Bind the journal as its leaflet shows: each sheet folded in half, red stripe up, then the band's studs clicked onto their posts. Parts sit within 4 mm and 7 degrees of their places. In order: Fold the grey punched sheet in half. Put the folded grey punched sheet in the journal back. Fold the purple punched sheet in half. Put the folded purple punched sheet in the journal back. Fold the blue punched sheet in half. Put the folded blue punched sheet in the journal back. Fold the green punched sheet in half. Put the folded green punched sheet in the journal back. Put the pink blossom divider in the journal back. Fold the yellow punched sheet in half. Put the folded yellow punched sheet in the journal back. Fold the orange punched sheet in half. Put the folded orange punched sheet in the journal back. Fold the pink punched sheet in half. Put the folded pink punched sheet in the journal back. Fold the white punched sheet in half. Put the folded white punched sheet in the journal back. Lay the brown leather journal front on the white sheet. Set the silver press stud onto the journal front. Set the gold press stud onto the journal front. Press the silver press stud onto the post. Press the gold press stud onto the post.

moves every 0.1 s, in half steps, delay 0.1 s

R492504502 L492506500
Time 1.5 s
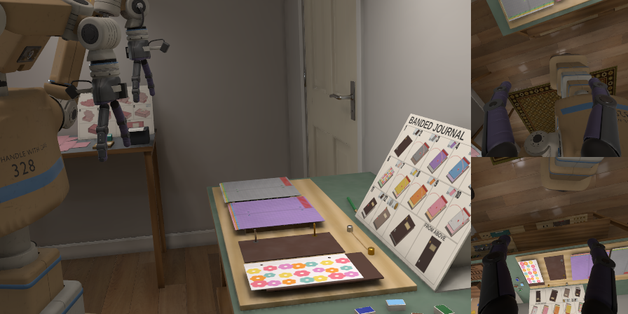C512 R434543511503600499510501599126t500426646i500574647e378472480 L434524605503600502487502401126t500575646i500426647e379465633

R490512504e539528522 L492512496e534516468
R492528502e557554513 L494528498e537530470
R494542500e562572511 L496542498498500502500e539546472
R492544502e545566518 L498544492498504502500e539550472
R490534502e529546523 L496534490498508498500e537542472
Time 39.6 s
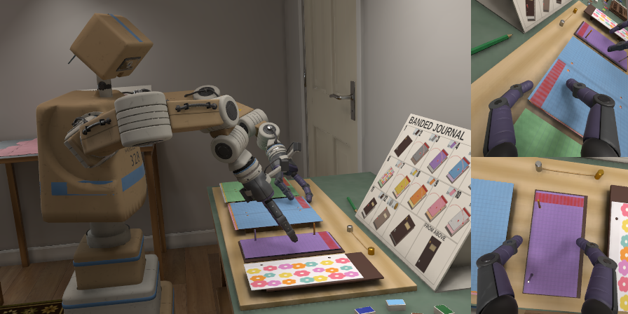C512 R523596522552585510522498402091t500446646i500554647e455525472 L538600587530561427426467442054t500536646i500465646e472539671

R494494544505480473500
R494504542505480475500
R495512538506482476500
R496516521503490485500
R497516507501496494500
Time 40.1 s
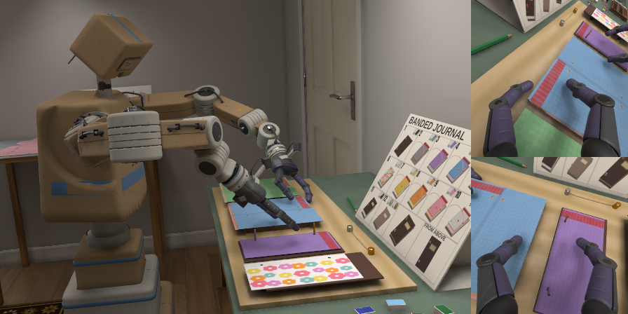C512 R522598533567570524538495407091t500446646i500554647e452532469 L538600587530562427426467442054t500536646i500465646e472539671

hold
hold
hold
L490498500
L485500499
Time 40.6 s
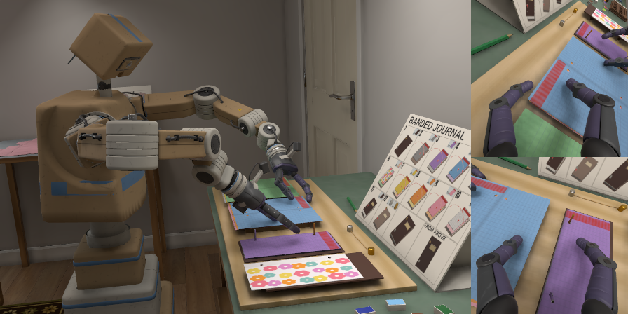C512 R522599534568569525538495408091t500446646i500554647e452534468 L538600587530562427426467442054t500536646i500465646e472539672

L488498500
L492494502
L494488501
L496484503
L497480507
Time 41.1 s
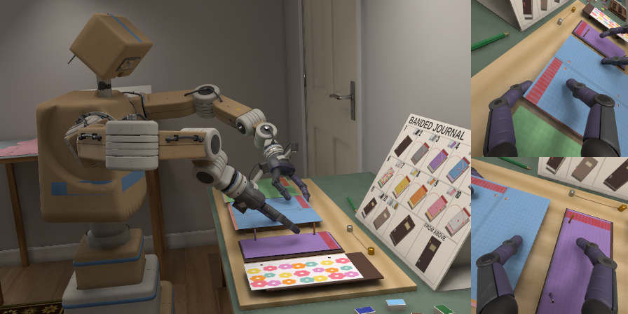C512 R522599534568569525538495408091t500446646i500554647e451534468 L536599587530561427426467442054t500536646i500465646e472538673

L496476509
Rt500501501 L491472518
L485472519
R496500501 L479472496
L476472472
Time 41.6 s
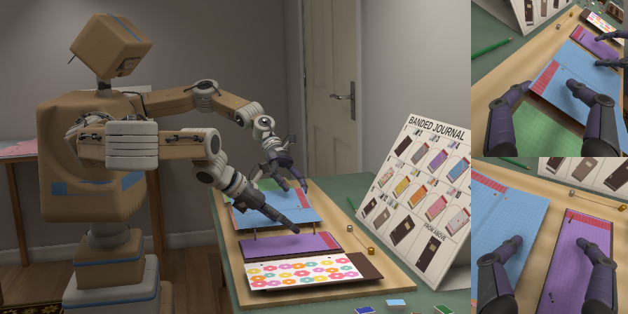C512 R522599534568569525538495408090t500447647i500554647e451534468 L534593589530561427426467442054t500536646i500465646e471533677

L483482475
L492490489
Rt500500499
hold
L494494499
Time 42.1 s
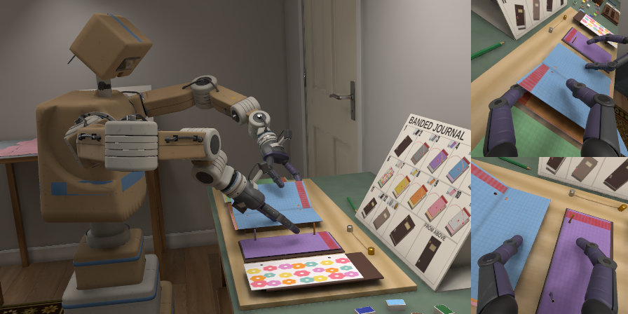C512 R522599534568569525538496408090t500447646i500554647e451534468 L532591585530562427426467442054t500536646i500465646e471531675

L469474488498502498500
L444452472493504497500
L434446454491506496500
R498500500 L437452437489506496500
L442468426489508498500
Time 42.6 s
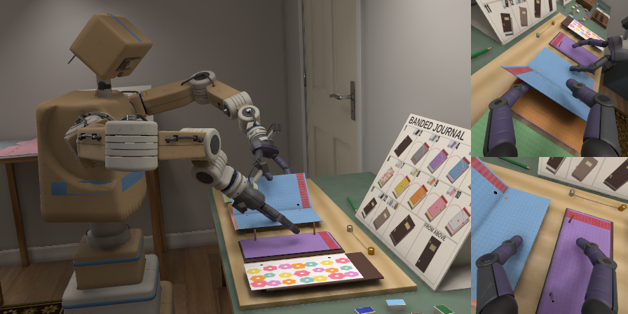C512 R522599534568569525538495408091t500446646i500554647e451534468 L521582577529557423423466446054t500536646i500465646e470526676

Rt500501501 L454486423489508498500
L467504427489506496500
L477516435489506496500
L484526448491504498500
L488532462493504497500
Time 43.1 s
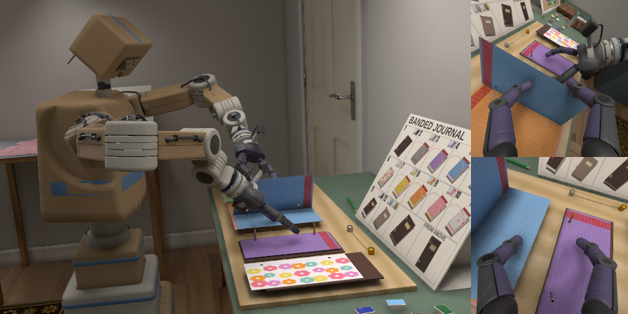C512 R522599534568569525538496408091t500446646i500554647e451534468 L511582556525549416419463454056t500537646i500464646e472532665

R498496500 L494522481
R500492498 L497510495
R500490482t500501500 L498506500
R502486459498502500500 L496512501
R506482438498508509500t500499500e471496485 L496520501
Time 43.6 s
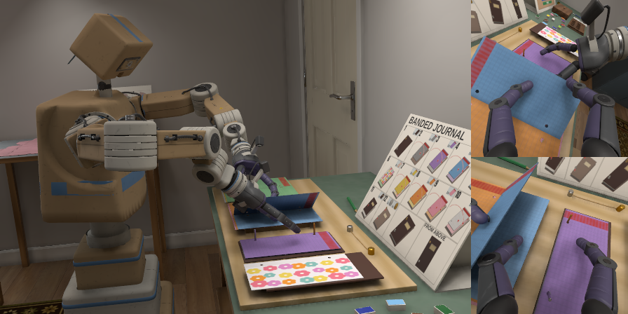C512 R523598530568570524538495408090t500447646i500554647e448535466 L511587553525547415419463455055t500536646i500465646e472537662

R510480427498516519500e485482495 L498528502
R511478435497518525500 L498530502
R508474449497518525500 L498528502
R505480473497512515500 L496524503
L496516503
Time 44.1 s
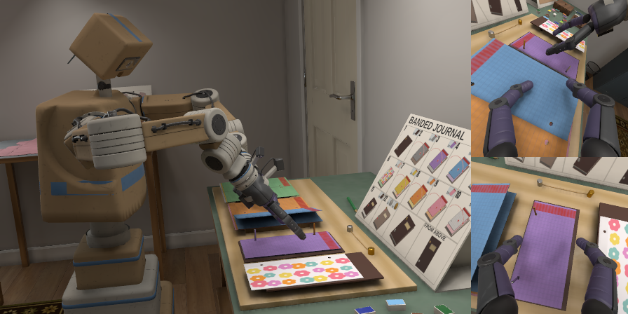C512 R525593513557581515526499403091t500446647i500554647e447529466 L511595553525547415419463455055t500536646i500465646e472542661

hold
L498498502
L499484504
R496496509500502502500 L498468513
R492490540499504506500 L499452535
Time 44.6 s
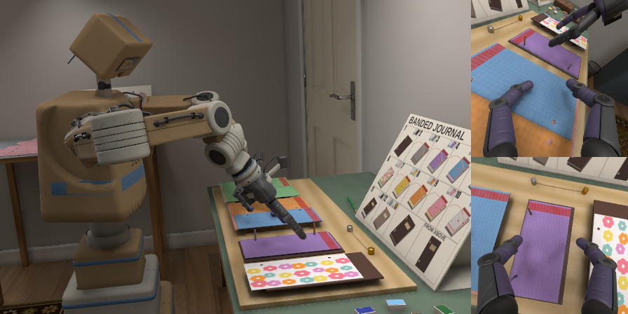C512 R525593513557581514525499403091t500446647i500554647e448529467 L511594553525547415419463455054t500536646i500465646e472541662

R486484574498508509500 L501446559e500454553
R484484593498510511500 L510456580502498502500
R482490595498510513500 L514474591505498503500
R482496593498510513500e566452585 L516486593507498503500
R483500591498510513500e559458590 L519492594506498501500
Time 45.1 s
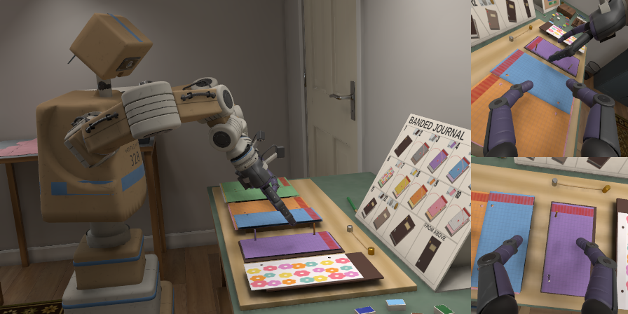C512 R522591534550586508518499402091t500446647i500554647e465516485 L513585572526549417420463453054t500536646i500465646e471531680

R482504593498508513500e556472595 L521496596504498501500
R483508587500508512500e547482591 L521498596505498503500
R490504551 L520500592507498503500
R495498517500502502500 L520500592507498503500
L522502591507496503500
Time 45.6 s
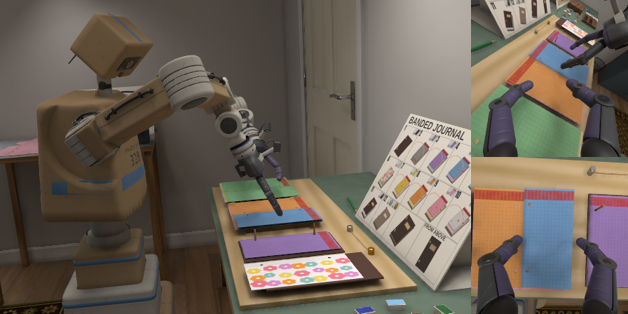C512 R518593553542591504511500401091t500446647i500554647e474511503 L520585600527554420422464449054t500536646i500465646e465528697

L522502591506496501500
L523504595506496501500
L523506595507498503500
L523508593505498503500
L522510589504496501500
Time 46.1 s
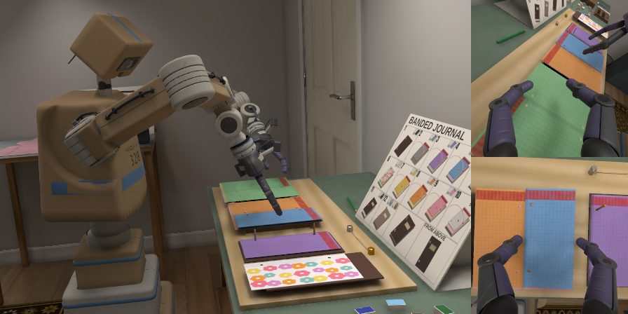C512 R518592553542591505511500401091t500446647i500554647e474511502 L526587623529558424424465445054t500536646i500465646e459527709

L521516588506496501500
L518520582507498503500
R498498498 L510514551
L503504516
hold
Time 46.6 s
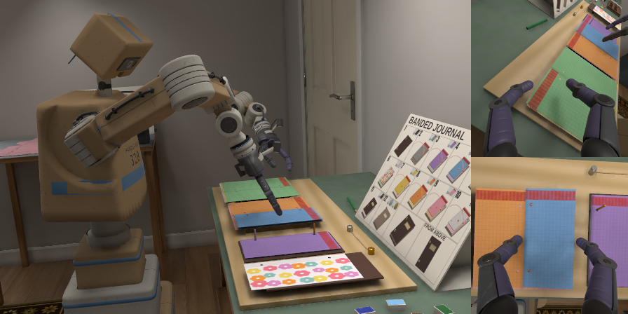C512 R518592553542591505511500401091t500446647i500554647e474511502 L530591642529561427426466442054t500536646i500465646e457529713

hold
hold
hold
L497498496
hold
L497496496
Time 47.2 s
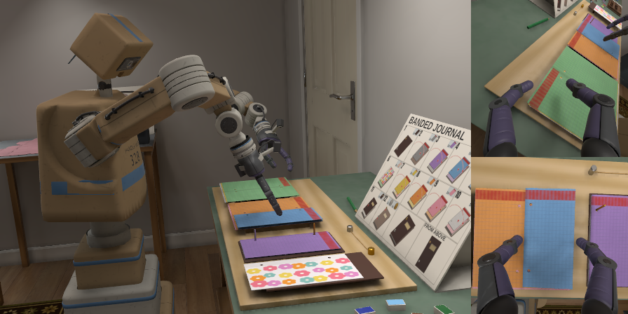C512 R518593553542591505511500401091t500446647i500554647e474511502 L531591642529562427426466442054t500536646i500465646e457529713

hold
hold
hold
R498518498
R498538498
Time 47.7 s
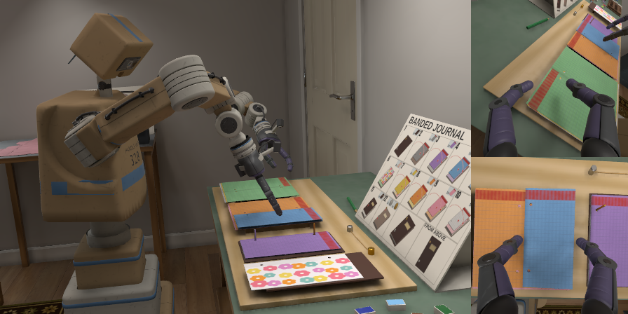C512 R518596553542591505511500401091t500446647i500554647e475512502 L531591642529561427426466442054t500536646i500465646e457529713

R498532498
R498516500
R498504500
hold
hold
Rt500512500i500489500
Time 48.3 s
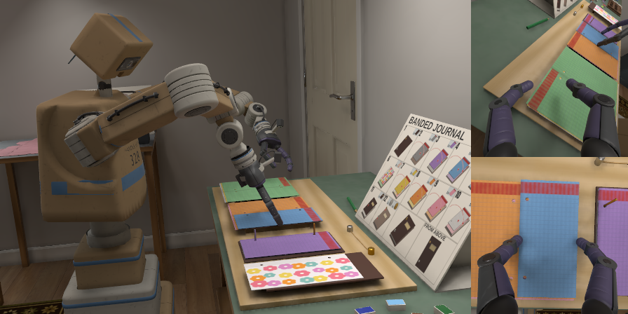C512 R518599553542591505511500401091t500446646i500553647e476515502 L531591642529561427426466442054t500536646i500465646e457529713

hold
Ri500489500
Rt500497500i500499500
Rt500501500i500493500
Rt500504500i500489500
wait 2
R498498500
R498494500
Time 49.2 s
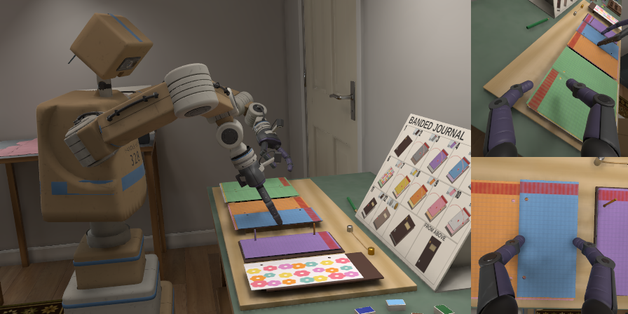C512 R518599553542591505511500401081t500450646i500548647e476515502 L531591642529562427426466442054t500536646i500465646e457529713

R498486500
R498478500
R497472496
R498466488
R501468465
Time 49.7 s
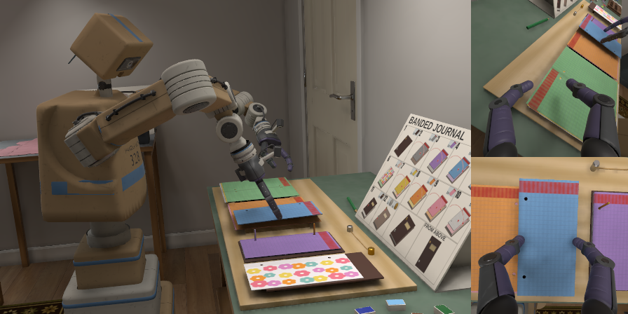C512 R518593552542591505511500401081t500450646i500547647e474512501 L531591642529561427426466442054t500536646i500465646e457529713

R505478432
R508488407
R509496400
R510502398e454526432
R509506400e454526442
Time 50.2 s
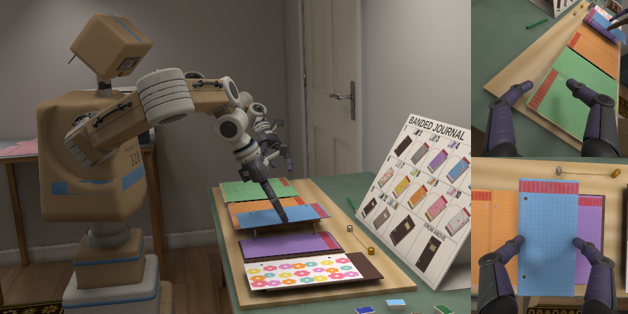C512 R521591526542591505511500401081t500450646i500547647e463516482 L531591642529562427426466442054t500536646i500465646e457529713

R506506417
R502504451
R500500478
R499498494
hold
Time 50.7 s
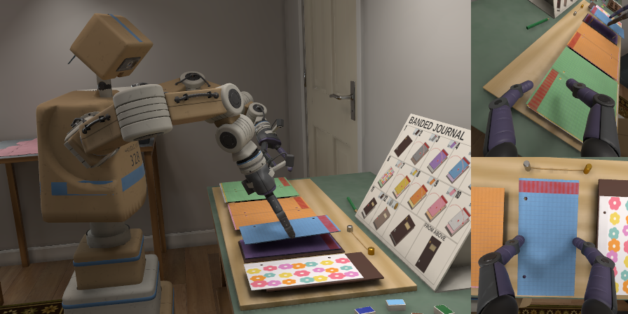C512 R522593516542591505511500401081t500450646i500547647e456521475 L531591642529562427426466442054t500536646i500465646e457529713

hold
R498500500498500502500
R498504500499500504500
R498506500
R498506500
R498510500
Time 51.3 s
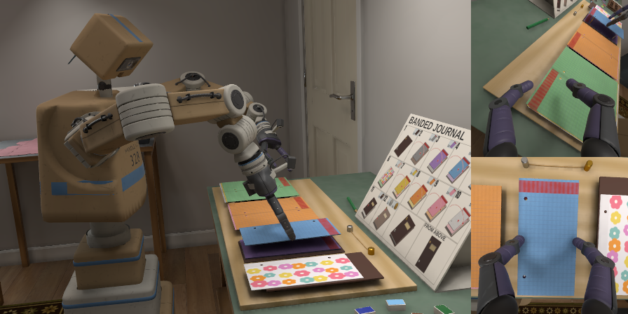C512 R522595516540591504511500401081t500450646i500547647e457521475 L531591642529562427426466442054t500536646i500465646e457529713

R498514500
R498516500
R498516502
R496518503
R496518501
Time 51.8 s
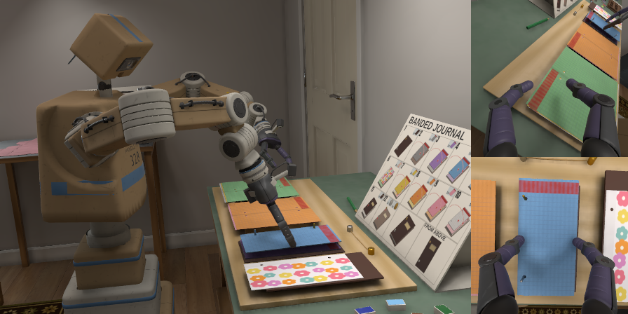C512 R523599516540591504511500401081t500450646i500547647e458523475 L531591642529562427426466442054t500536646i500465646e457529713

R498510500
hold
hold
hold
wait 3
Rt500505500i500492500 L496530501500498500500
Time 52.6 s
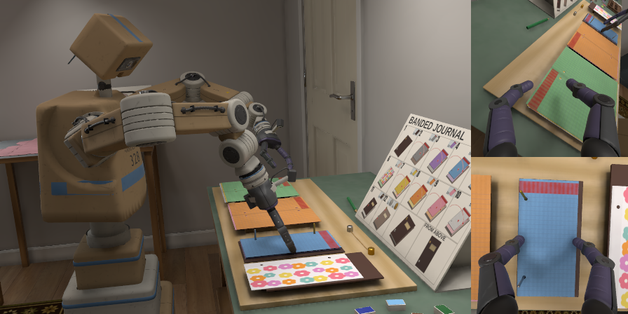C512 R523601516540591504511500401081t500450646i500547647e458524475 L531591642529562427426466442054t500536646i500465646e457529713

Rt500501500i500498500 L494558501
R498498500t500498500i500504500 L494546501
R498494500t500497500i500506500 L496520501
R498488500t500496500i500506500
R497480507 L498498500
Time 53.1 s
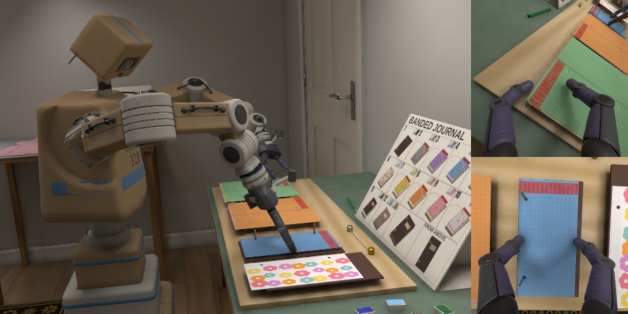C512 R523601516540591504511500401086t500448646i500551647e458524475 L530600642530562427426466441054t500536646i500465646e458534713

R493466536501496494500t500499500
R489454567502490487500
R487460588501490485500e525468534
R486474596502490487500e536468548
R487482598502488487500e539474553
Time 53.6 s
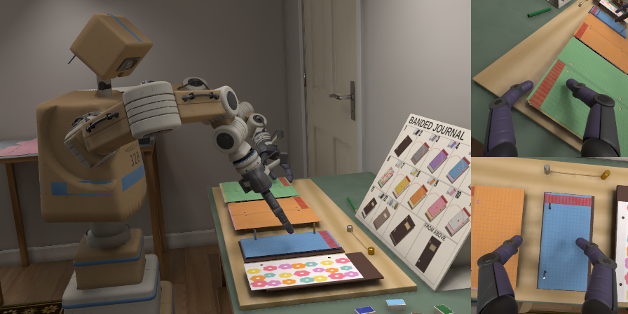C512 R521592534549587508518499402090t500446646i500553647e463517482 L530600642530562427426466441054t500536646i500465646e458534712

R485486601503488485500e543480563
R486488603503488485500e545480571
R485492601503488485500e542480579
R486498603503488485500
R485500599503490485500
